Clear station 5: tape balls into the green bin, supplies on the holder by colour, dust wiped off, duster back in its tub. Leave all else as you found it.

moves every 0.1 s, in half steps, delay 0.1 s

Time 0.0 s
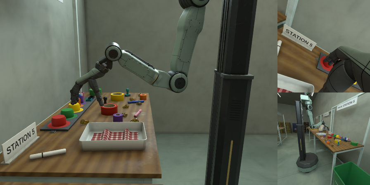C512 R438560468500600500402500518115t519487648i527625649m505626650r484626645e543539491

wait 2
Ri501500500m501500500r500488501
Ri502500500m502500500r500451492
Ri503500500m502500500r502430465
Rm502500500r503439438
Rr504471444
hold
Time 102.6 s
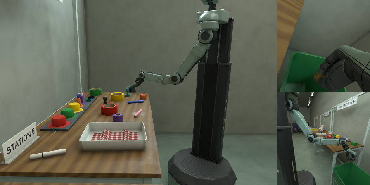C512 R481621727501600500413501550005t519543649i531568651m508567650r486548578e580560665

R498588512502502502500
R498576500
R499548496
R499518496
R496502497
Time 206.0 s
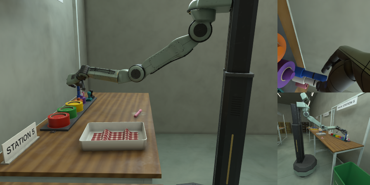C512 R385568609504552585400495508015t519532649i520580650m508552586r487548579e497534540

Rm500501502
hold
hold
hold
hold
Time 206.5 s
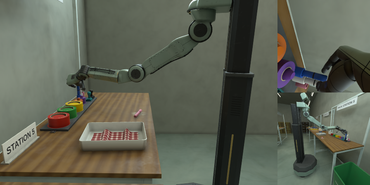C512 R385568609504552585400495508015t519532649i520580650m508552589r487548579e497534540

hold
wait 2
R502464498
R507434497498500500500t500499500i500501500
R526446490490502502500t500498500
R545474483481502503500
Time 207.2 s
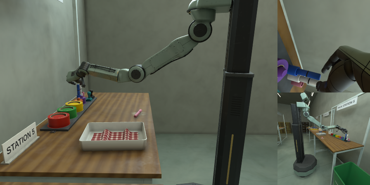C512 R386561608504553585400495508015t519532649i520581650m508552589r487548580e497535540

R552486478477502503500
R558492474475502502500
R571502470471504504500
R580508468467504505500
R588512465463504505500
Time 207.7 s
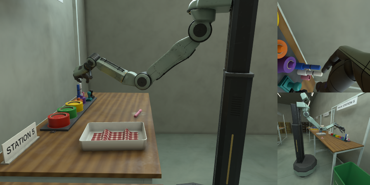C512 R401558601502570571401493510017t519530649i520581650m508552589r487548580e507547539

R599514460457504504500
R605516459455504505500
R610516456453506505500
R614518455451506505500
R614518455451504505500
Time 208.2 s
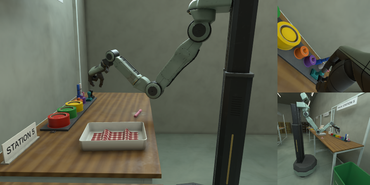C512 R428562588498592539402491516017t519530649i520581650m508552589r487548580e524561540

R614520457451504505500
R614522457449504504500
R614522455449504504500
R614522455451504503500
R614522455451504503500
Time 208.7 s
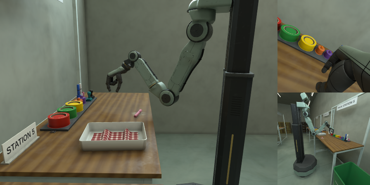C512 R459567573491599494403492522017t519530649i520581650m508552589r487548580e547571540

R614524455449504504500
R612524454449504504500
R612526454451502505500
R597528460457502506500
R574532469465502503500
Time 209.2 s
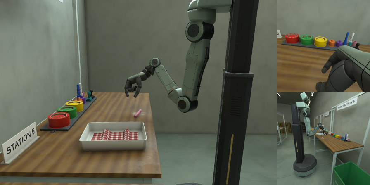C512 R490572558484586452404497527017t519530649i520581650m508552589r487548580e572578527

R545526481478502501500
R517514493490500499500
hold
hold
hold
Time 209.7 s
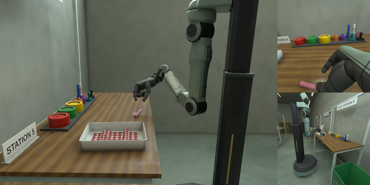C512 R500577552481576438404500528017t519530649i520581650m508552589r487548580e579578518

R502526502
R502552502
R500562500
R500562500t500502500i500497500
R500552500t500506500i500493500
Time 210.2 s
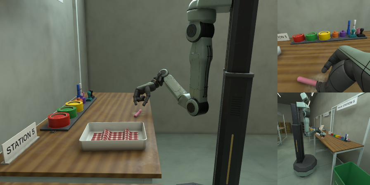C512 R501586553482576438404500528017t519530649i520581650m508552589r487548580e581578515

R502540500t500509500i501490500
R502522500t500511500i501493500
Rt500504500i501494500
Rt500500499i500497500
Rt500504498i501492497m500500499r500500499
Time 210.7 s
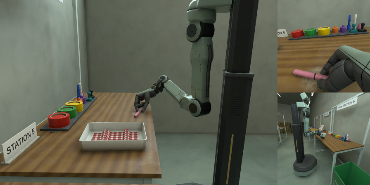C512 R501595553482576438404500528004t519539649i521573651m508552589r487548580e583578512

Rt501510497i502488496m500500496r500500496
Rt501507498i501494497
Ri501495498m500500496r500500496
Rm500500496r500500497
Rm500500496r500500497
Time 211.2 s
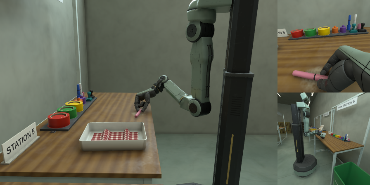C512 R501595553482576438404500528004t519539648i522570650m508553585r487548575e583578512

Rm500500496r500501497
R498494502m500500496r500501497
R488470510504500499500
R474444522510500500500m500501497r500501497
R453434545520502501500
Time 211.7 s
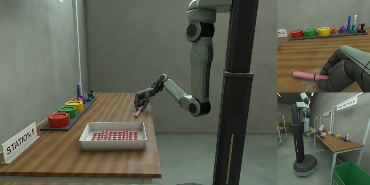C512 R500592554482577439404500529004t519539648i522570650m508553579r487549571e582578514

R434436563526502502500m500501498r500501498
R423440569528500502500r500501499
R421442571530500503500t502507498i501493498
R421444571532502503500t502509498i501492498
R421444571534502503500t502510497i501490497r500501499
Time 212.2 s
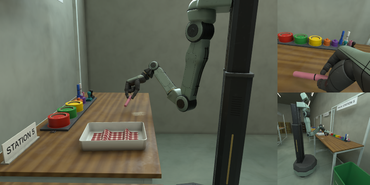C512 R482575571481589459404493528004t519539648i522570650m508554577r487551568e567577534

R419448569536500503500t501511497i501489496m500500499
R415452568536500503500t502513497i502487496
R413456570536500503500t502514496i503486495
R413460570538500502500
R411464567540500502500
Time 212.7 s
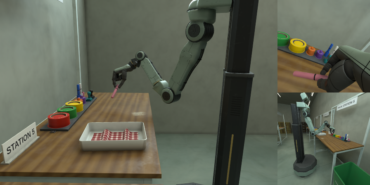C512 R459562592479597490404482524003t519540648i522570650m508554576r487552567e547568550

R407468565540498504500i501486495
R405472565540496504500
R404476562542496504500
R402482558544498505500
R399488555546496505500
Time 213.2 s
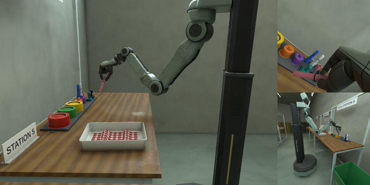C512 R432552612478594525404474513003t519540648i521570650m508554576r487552567e529558557

R395494553548494503500
R396498549548494503500
R400504544546494505500
R407508539544494507500
R427524527536496505500
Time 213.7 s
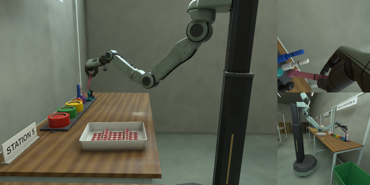C512 R403549628474575560405470496003t519540648i521570650m508554576r487552567e515547558

R455546517524496504500
R478546509512498502500
R495524503
hold
R504504501502498500500t502510497i502491497
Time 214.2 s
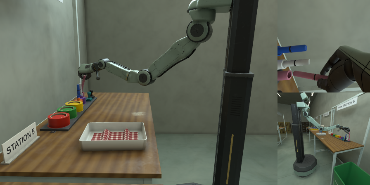C512 R391556633472562573405470489003t519540648i521570650m508554576r487552567e511543557

Rt502506499i501494499
hold
R500500500m500500501r500500501
Rt501506498
hold
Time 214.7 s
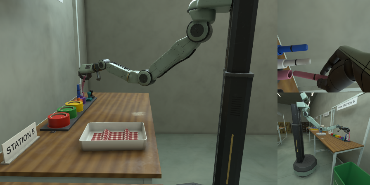C512 R392556633471562573405470488004t520539649i522571651m508554576r487552567e511544557

R500500498496500497500
R500502498494500497500
R502504500
R502508500
R500508500
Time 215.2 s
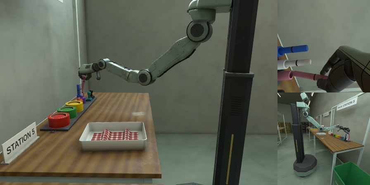C512 R392557633472564572405471488004t520539648i522570651m508554577r487552568e511543558

R500506500
R502504500
R506504501
R508502501
R506502501
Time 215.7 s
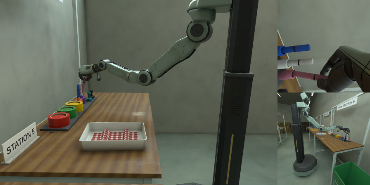C512 R392558633472564572405471488004t520539648i522570651m508554577r487552568e512544558

R506502501
R504502501
R500504498500500498500
R496504497501500494500
R492504499501500492500
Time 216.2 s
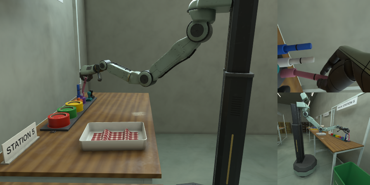C512 R393559633472564572405471488004t520539648i522570651m508554577r487552568e512545557

R490504499501500492500
R490506499499500492500
R490504499499500492500
R492506499501500490500
R490506499501500492500t500506499
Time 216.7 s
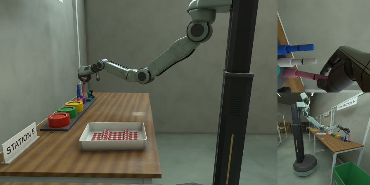C512 R391561633477566572403479488004t520539648i522570651m508554577r487552568e509540558

R488504498501500492500
R490506497501500492500
R492506497501500492500
R492508499501500492500
R492508499501500492500
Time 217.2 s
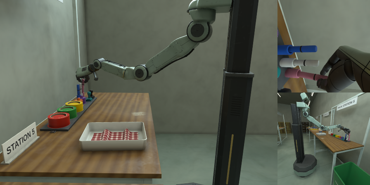C512 R389563632482566573402487488004t520539649i522570651m508554577r487552568e504535558

R492506499501500492500
R492508499501500492500
R492506499501498494500
R492508499499498496500
R494510499499500496500
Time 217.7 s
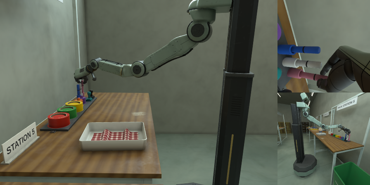C512 R387565632487567574401494488004t520539649i522570651m508554577r487552568e501530559

R496508499
R498510498500500498500
R500508500
R500506500
R500504500
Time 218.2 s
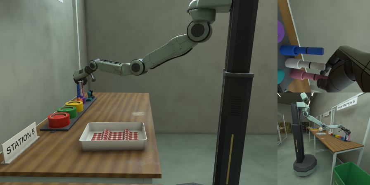C512 R386568632489567573401497488004t520539649i522570651m508554577r487552568e499527559

hold
hold
Rt500504499i501496499
R500498500t500501500i500499500
Rt500499500i500501500
hold
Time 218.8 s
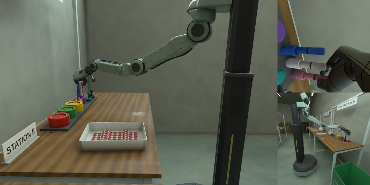C512 R386568632489567573401497488004t520539649i522571651m508554577r487552568e499527559

Rt500499500i500501500
Rt500499500i500501500
Rt500496500i499504500
Rt500493500i499508499m500498504r500498504
Rt500495500m500500505r500499506
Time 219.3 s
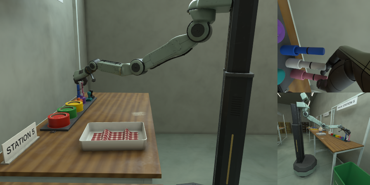C512 R386568632489567573401497488008t520537649i522573651m508554577r487552568e499527559

Rt500498500m500499505r500499506
Rm500497505r500499506
Rm500498505r500498505
Rm500499504r500498504
Rm499500503
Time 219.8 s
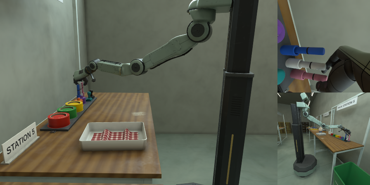C512 R386568632489567573401497488014t519532649i521580650m509550585r487549577e499527559

Rm499501502r500500501
Rm500501502r500500501
Rm500501502
Rm500501502
hold
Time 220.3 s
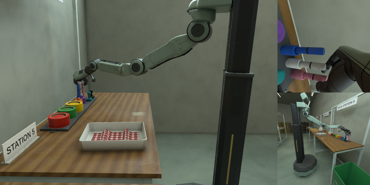C512 R386568632489567573401497488015t519532649i521580650m508551588r487548580e499527559

hold
hold
hold
hold
R500464500
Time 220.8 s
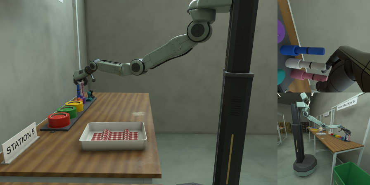C512 R386568632489567573401497488015t519532649i521580650m508552589r487548580e499527559

R500430500
R500422500
R502434500
R500460500
R500488500
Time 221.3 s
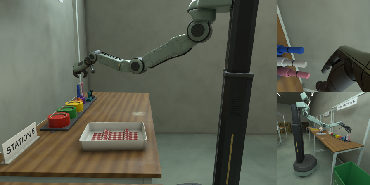C512 R386551632488567573401496487015t519532649i521580650m508552589r487548580e498525560

hold
hold
hold
R500500500 B494500505
B484500513
B473499522
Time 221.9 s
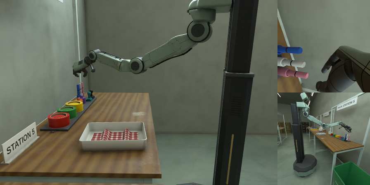C512 R386551631488567573401497487015t519532649i521580650m508552589r487548580e498525559

R505492493 B464499531
B456499536
B450498541
B446498546
R500498498 B444498546
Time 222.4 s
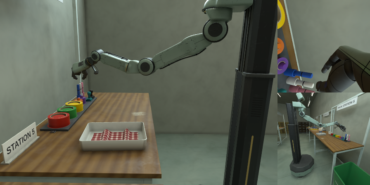C512 R393551597480567571403497475015t519532649i521580650m508552589r487548580e514525540

B444498545
B447498544
B452498540
B460498533
R497504504 B468499525
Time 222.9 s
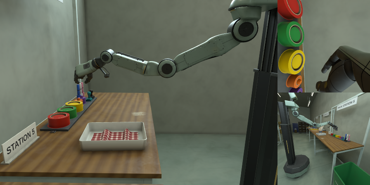C512 R411551552467567567409497459015t520532649i521580650m508552589r487548580e539525517

B478499516
R499504508 B489500508
hold
hold
hold
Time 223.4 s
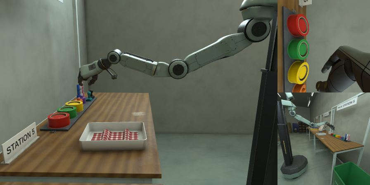C512 R419551539464567565411497454015t520532649i521580650m508552589r487548580e549525511

R500498498
hold
hold
hold
hold
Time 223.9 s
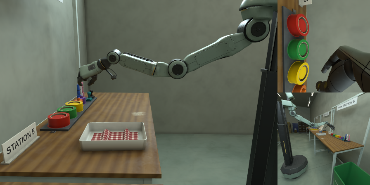C512 R418551539464567565411497454015t520532649i521580650m508552589r487548580e549525511

hold
hold
Rt500499501i499502501m500500502
Rt500488502i500511502m499500514r500499507
Rt500473502i501525502m498517541r499505534
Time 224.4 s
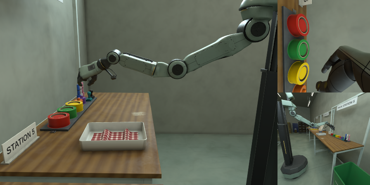C512 R418551539464567565411497454016t519532649i521581650m508552590r487548580e549525511

Rt500465499i505536499m497553555r497532559
Rt500467497i504532497m498563543r495572556
Rt500479496i505519497m499550518r497571531
Ri503508498m500525502r501546506
Rt500497499m500514500r502518498
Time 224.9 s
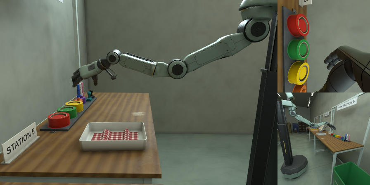C512 R418551539464567565411497454108t519490648i525623650m505611650r482609648e549525511

hold
Rr500503499
hold
R503500496t500506501i500495501m500498500r500499500
R518504474494504497500t500510501i500492501m500495500r500495500
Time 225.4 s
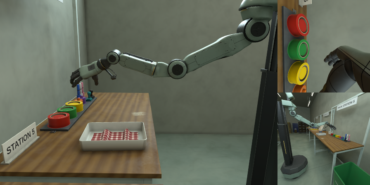C512 R418551539464567565411497454115t519487647i527625649m505625650r484626645e549525511

R538510449486508496500t500512501i500489501m500492500r500492500
R556516425481510495500t500511500i500490500m500490500r500490500
R566518413475512492500t500511500i500490500m500489500r500489500
R571518408473512490500t500511500i500490500m500489500r500489500
R571520406475512490500t500511500i500489500m500489500r500489500
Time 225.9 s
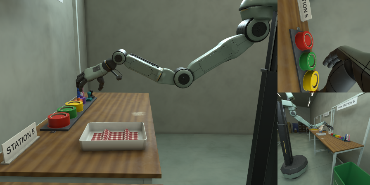C512 R432555521472579555408494462086t519505649i527608650m505612650r484613645e555536504

R571522406475514490500t500507500i500489500m500489500r500489500
R569520407473514490500t500504500i500495500m500489500r500489500
R569520407473514490500t500503500i500496500m500495500r500495500
R571522406473514490500t500503500i500497500m500495500r500495500
R571522406473514490500t500504500r500497500
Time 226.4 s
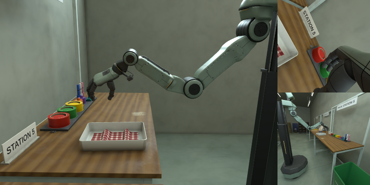C512 R452561494484592536403493475064t520514649i527597650m505597650r484599645e564547494

R571520406473512490500m500498500
R571520406475512490500t500499500m500499500
R571522408475514490500t500501500
R571522408473514490500
R568522411473512490500t500501500
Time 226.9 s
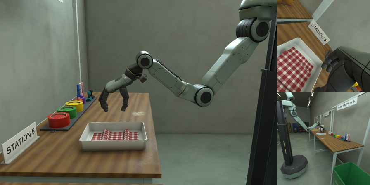C512 R472568467494599514401496489059t520517649i527595650m505595650r484596645e575555486

R555526429479508491500
R540530449485506494500
R520520473
R505506493
hold
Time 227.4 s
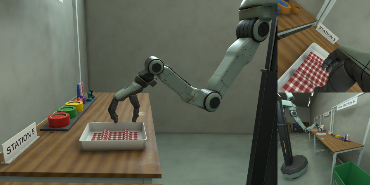C512 R483574452499600500400499495058t520517649i527595650m505595650r484596645e583560482

hold
R500528500
R500556500
R500570500
R500570500498502500500t500502500i500498500m500498500r500498500
R502560500t500505500i500495500m500495500r500495500
